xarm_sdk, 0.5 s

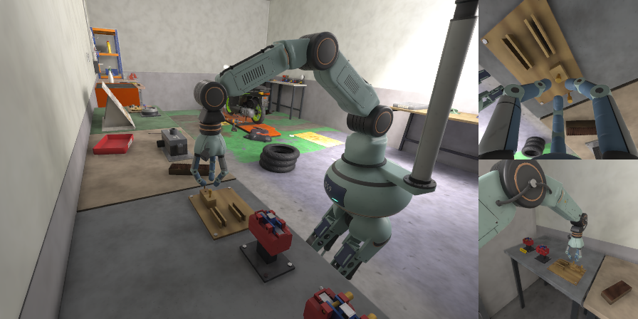R 599 128 97, 0 0 -100, 72 -69 0, 26, tips 0 -21 147, 18 10 147, -18 10 147. Base. Camera 658 754 428, -21 -90 -38, -98 21 4
arm.set_servo_cartesian([598.5, 127.8, 96.8, 179.9, 0.1, 46.1])
arm.set_gripper_position(157)
arm.move_thumb(0.0, -21.3, 146.7)
arm.move_index(18.3, 10.4, 146.6)
arm.move_middle(-18.1, 10.4, 146.7)
base.move(0.0, 0.0, 0.0)

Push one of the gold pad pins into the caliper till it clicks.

arm.set_servo_cartesian([598.6, 129.6, 78.4, 179.9, 0.1, 46.2])
arm.set_gripper_position(155)
arm.move_thumb(0.0, -20.5, 147.0)
arm.move_index(18.1, 10.1, 146.5)
arm.move_middle(-17.8, 10.7, 146.7)
base.move(0.0, 0.2, 0.0)
